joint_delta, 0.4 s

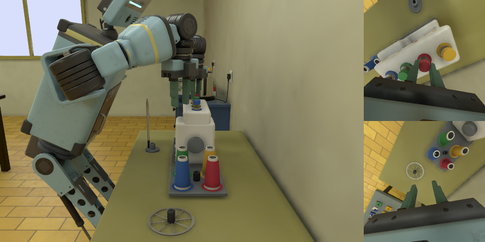R joints 130 76 -79 115 -76 110 -98, 398 -401 343, 0 -1 -100, 65 76 0, 38. L joints 123 18 -84 97 -82 97 -142, 466 30 284, 0 0 -100, 67 75 0, 26. Torso joints 415. Base. Camera 395 -1240 517, 1 96 -27, 100 -1 0

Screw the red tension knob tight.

R501500501499501501500500 L502497501498499504281515 B500500500
